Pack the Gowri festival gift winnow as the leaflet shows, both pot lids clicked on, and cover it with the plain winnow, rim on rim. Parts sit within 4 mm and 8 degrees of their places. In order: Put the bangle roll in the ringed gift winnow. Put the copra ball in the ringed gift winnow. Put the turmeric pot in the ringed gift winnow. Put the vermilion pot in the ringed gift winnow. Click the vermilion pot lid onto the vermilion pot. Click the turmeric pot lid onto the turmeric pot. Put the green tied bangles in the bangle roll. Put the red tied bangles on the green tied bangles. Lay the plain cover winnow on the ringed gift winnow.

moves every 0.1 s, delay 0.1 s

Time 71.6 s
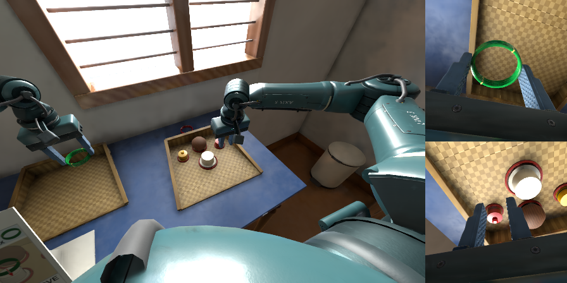C545 R513605349494598516407500463028e589544324 L397596325500600500415500447063e380529253

B514470517
B513471516
B512473515
B511474514
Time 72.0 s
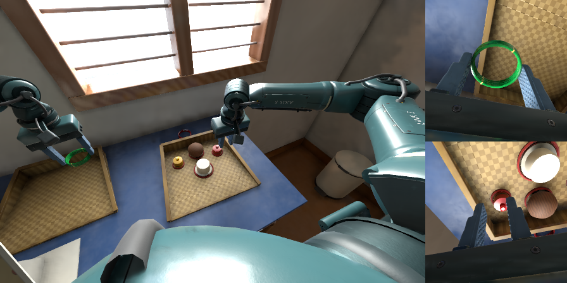C545 R513605349494598516407500463028e589544324 L397596325500600500415500447063e380529253

B510476512
B509479511
B508481510
B507483509
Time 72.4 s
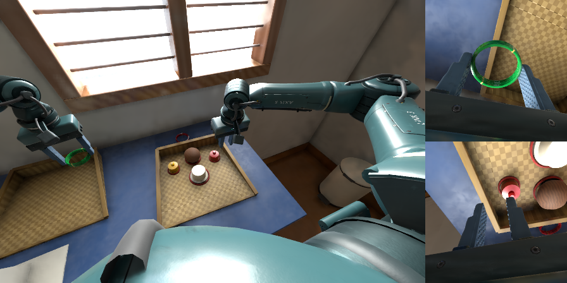C545 R513605349494598516407500463028e589544324 L397596325500600500415500447063e380529253

B506486508
B505489507
B504491505
B503493504
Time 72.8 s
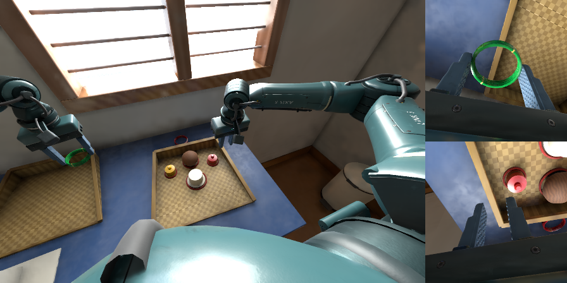C545 R513605349494598516407500463028e589544324 L397596325500600500415500447063e380529253

B502495502
hold
hold
hold
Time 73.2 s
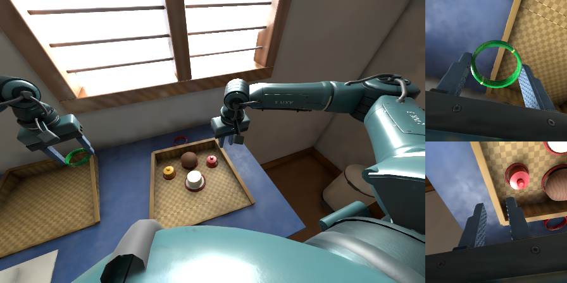C545 R513605349494598516407500463028e589544324 L397596325500600500415500447063e380529253

R499500501 L521505500500503500500
R499500502 L543510501500506500500
L553512501500507500500
L552512501500507500500
